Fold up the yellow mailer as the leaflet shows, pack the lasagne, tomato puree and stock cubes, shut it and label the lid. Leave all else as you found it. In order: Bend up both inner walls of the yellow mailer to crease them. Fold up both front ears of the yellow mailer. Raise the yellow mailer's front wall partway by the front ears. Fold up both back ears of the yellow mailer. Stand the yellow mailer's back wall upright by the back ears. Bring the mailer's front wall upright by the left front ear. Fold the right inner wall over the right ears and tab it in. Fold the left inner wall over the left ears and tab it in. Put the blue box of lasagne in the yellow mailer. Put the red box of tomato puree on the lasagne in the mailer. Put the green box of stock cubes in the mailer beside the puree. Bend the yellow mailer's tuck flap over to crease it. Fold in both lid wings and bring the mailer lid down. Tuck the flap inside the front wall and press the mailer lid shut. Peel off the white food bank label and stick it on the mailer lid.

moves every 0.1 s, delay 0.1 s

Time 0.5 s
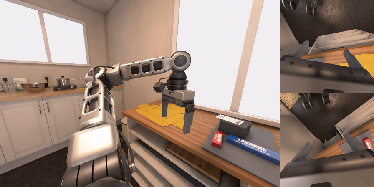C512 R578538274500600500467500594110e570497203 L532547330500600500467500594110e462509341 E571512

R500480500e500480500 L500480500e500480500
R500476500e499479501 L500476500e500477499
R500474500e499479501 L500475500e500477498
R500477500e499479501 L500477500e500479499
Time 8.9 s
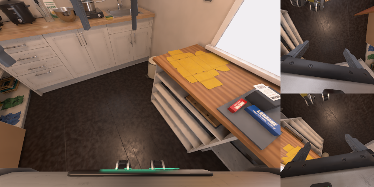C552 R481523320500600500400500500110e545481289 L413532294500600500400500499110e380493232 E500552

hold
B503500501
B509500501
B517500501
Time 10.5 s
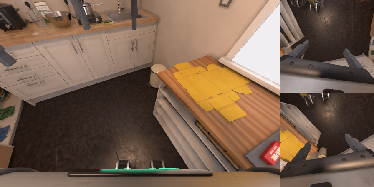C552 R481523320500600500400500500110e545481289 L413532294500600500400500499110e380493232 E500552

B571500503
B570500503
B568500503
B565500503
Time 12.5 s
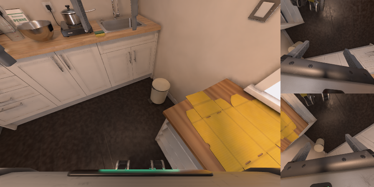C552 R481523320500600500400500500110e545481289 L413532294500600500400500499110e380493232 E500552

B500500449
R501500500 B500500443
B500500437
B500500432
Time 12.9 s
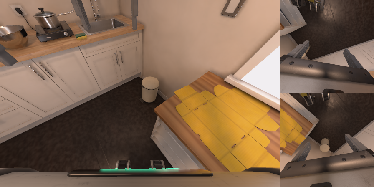C552 R481523320500600500400500500110e545481289 L413532295500600500400500499110e380492232 E500552

B500500427
B500500424
B500500421
R501500500 L501500500 B500500419
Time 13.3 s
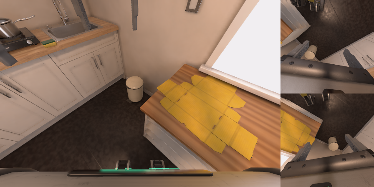C552 R481523320500600500400500500110e545481289 L413532295500600500400500499110e380492232 E500552

B500500418
B500500419
B500500420
B500500422
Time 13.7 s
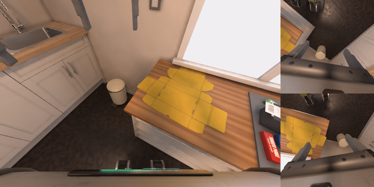C552 R482523320500600500400500500110e546481289 L413532295500600500400500499110e380492232 E500552

B500500425
B500500429
B500500434
R499500500 L499500500 B500500439
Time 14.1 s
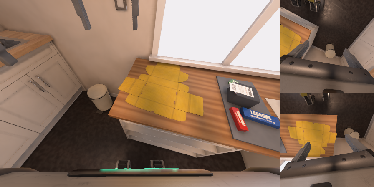C552 R482523320500600500400500500110e546481289 L413532295500600500400500499110e380492232 E500552

B500500446
B500500453
B500500460
L500500499 B500500468
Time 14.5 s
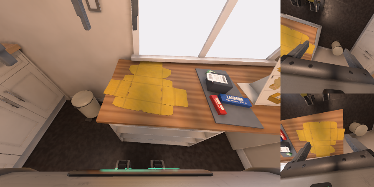C552 R481523320500600500400500500110e545481289 L413532295500600500400500499110e380492232 E500552

B500500476
R499500499 L499500499 B500500485
hold
hold
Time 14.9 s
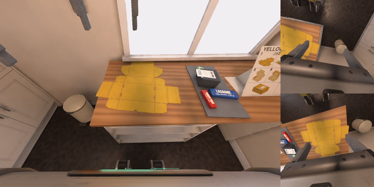C552 R481523320500600500400500500110e545481289 L413532294500600500400500499110e380493232 E500552

R499499500
hold
R500500500 L500500500
hold
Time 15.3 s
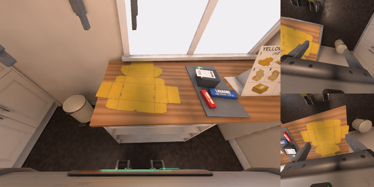C552 R481523319500600500400500499110e545481289 L413532294500600500400500499110e380493232 E500552

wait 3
L498501501500499499500
L494503503501497497500
L491504504502496495500e494511496
L489506505502495494500e494513495
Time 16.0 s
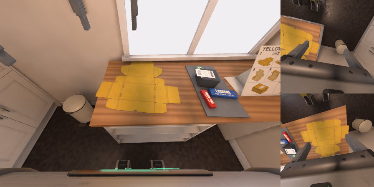C552 R481523319500600500400500500110e545481289 L411533295503600501400503497110e379494232 E500552

L488508507502494492500e493516497
L487512509502493491500e491521497
L485515510502493490500e490525498
L485518511502493489500e490529498
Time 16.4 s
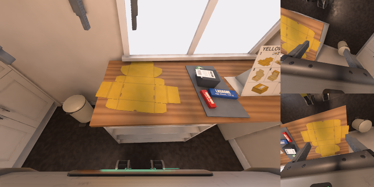C552 R481523319500600500400500500110e545481289 L406537298515599505402516488110e375502230 E500552

L487522513502493489500
L490526516501494488500
L493530519500494488500e494533511
L498533521499495488500e494537515
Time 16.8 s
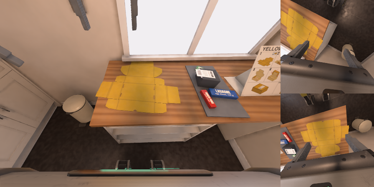C552 R481523319500600500400500500110e545481289 L400548305532594509408534479110e372515231 E500552

L504535524499497489500e497536519
L510537526499499490500e500533523
L516539527497500492500e503532529
L522537530497502494500e507528534
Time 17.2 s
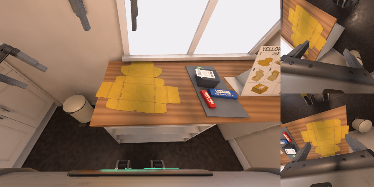C552 R481523319500600500400500499110e545481289 L403564315547588509416548474110e370531239 E500552

L528534530498504496500e509522535
L532533529497506498500e512516537
L534530528498507501500e515512540
L535527528498507504500e518507540
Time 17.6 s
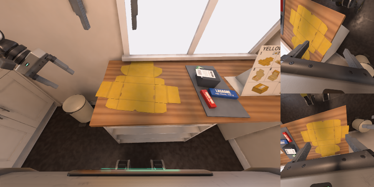C552 R481523319500600500400500500110e545481289 L415578329552585501417551478110e375541255 E500552

L535523526499508506500e520502540
L533519524500508507500e521497538
L529516523501508509500e521492534
L524512522502508511500e522489532
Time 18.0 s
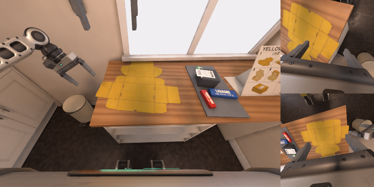C552 R481523319500600500400500500110e545481289 L430588340544590494410543488110e383542273 E500552

L519508521503508512500e522486529
L515505519503507512500e521484525
L511502518503506512500e520484521
L508500517504505512500e518484517
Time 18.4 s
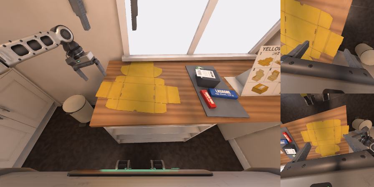C552 R481523319500600500400500500110e545481289 L438591349526596493403526500110e393536286 E500552

L505498516504504511500e517485515
L503497514504504509500e514486512
L501496511503503508500e511488507
L500496509503502506500e508491505
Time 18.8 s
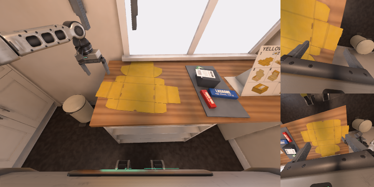C552 R481523319500600500400500500110e545481289 L440591355512599497401512507110e400530293 E500552

L500497506502502504500e506493504
L500499503501501502500e503497502
hold
hold
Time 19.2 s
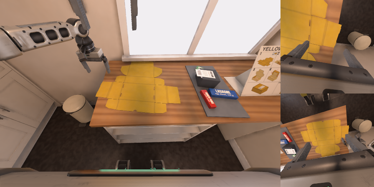C552 R481523319500600500400500499110e545481289 L440590358505600500401505510110e403527295 E500552

hold
hold
R498500499499500501500
R495501498498502503500
R491501496497503506500
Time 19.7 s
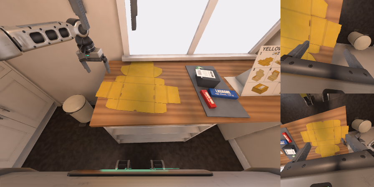C552 R481523319499600499400499500110e545481289 L440589358505600500401505510110e403527295 E500552

R488501493495504509500e505501502
R484500491493506512500e506501502
R480498489490509514500e507502503
R476494488487511517500e508503504
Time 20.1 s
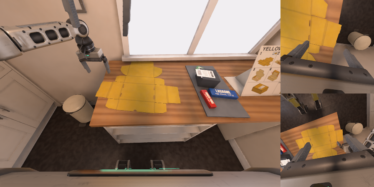C552 R474523316484598491402484509110e547481290 L440589358505600499401505510110e403527295 E500552

R473490487485513519500e510504505
R471486486482515520500e511506506
R470479487479517521500e512507506
R470472490475520522500e514507506
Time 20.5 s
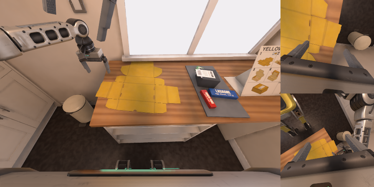C552 R464519311458587477411465531110e551483292 L440590358505600500401505510110e403527295 E500552

R472465495471522523500e516508506
R475458502467524523500e516509506
R480453510462525522500e517510506
R487450519458526522500e518511507
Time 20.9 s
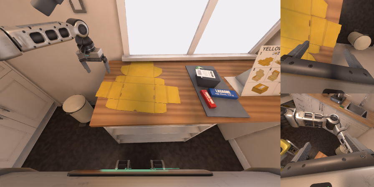C552 R451502309419548466447466578110e557486294 L440589358505600499401505510110e403527295 E500552

R494450531454526521500e519512506
R502454542450526520500e518512505
R511462552446526519500e519513505
R520473560443525518500e520514504
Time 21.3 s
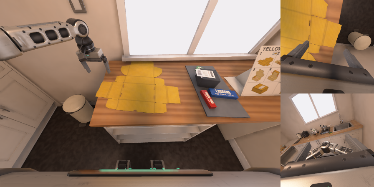C552 R449481324401501485486523596110e565491297 L440590358505600500401505510110e403527295 E500552

R527486566441524518500e519514504
R533502567440523517500e520515503
R538520565438522516500e520515502
R542537559436522516500e520515501
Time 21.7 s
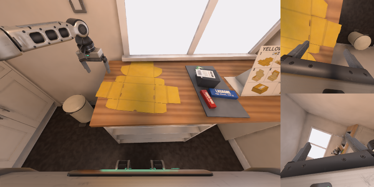C552 R462478352406483531498590543110e573497298 L440590358505600500401505510110e403527295 E500552

R544552549436521515500e520516500
R546565537437521513500e520516499
R547574525439521511500
R548578514442522510500
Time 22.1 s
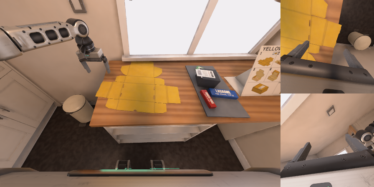C552 R481502372424513563477586454110e582504298 L440590358505600499401505510110e403527295 E500552

R549579505445524507500
R550578496448525505500e516518497
R550576488452527503500e515519497
R551573482456528501500e514520497
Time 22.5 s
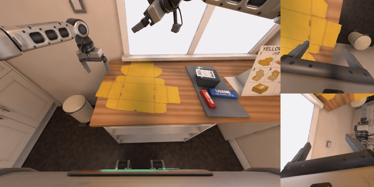C552 R503537373443558558445526421110e590512297 L440589358505600500401505510110e403527295 E500552

R551568479460529499500e513519496
R550562478464529497500e511518496
R548554478469528495500e509515496
R544546478474526494500e508514496
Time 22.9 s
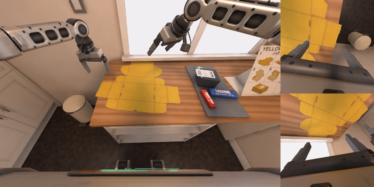C552 R525565363466587535415487449110e596520295 L440589358505600500401505510110e403527295 E500552

R540539478478524493500e507515497
R535533479482522492500e506513497
R531528480485520492500e505510497
R526523482487517493500e505510497
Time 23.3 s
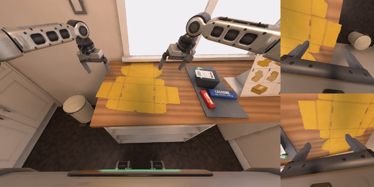C552 R540581355482597517403485482110e600528294 L440591358505600500401505510110e403527295 E500552

R522516485489513495500
R517512488492510495500
R511508491495507496500
R506505495497504498500
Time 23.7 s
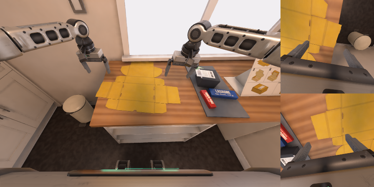C552 R550589348494600502400494507110e601530292 L440590358505600500401505510110e403527295 E500552

R503502498 L500500500
hold
R500500500500500500500
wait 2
R499500500
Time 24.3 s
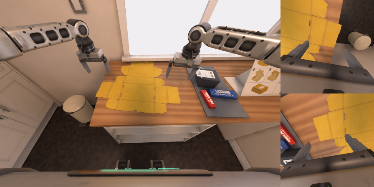C552 R552590347495600501401495510110e602530292 L440590358505600500401505510110e403527295 E500552

R499500500500500500480 L500500500500500501480
R499500500
L500500500500500500500
hold
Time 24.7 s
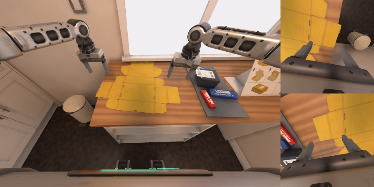C552 R551590347495600501401495510090e601530292 L440590358504600499401504510090e403527295 E500552

hold
hold
R503519500 L497519501
R507538500 L494539502
R509547500499500499500 L493547502
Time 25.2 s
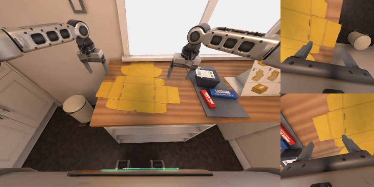C552 R552593347495600501401495510090e601532292 L439593358504600500401504510090e403529295 E500552

R508545500 L494545501
R507544499 L494544501
R506542500 L495542501
R503537500 L498537501
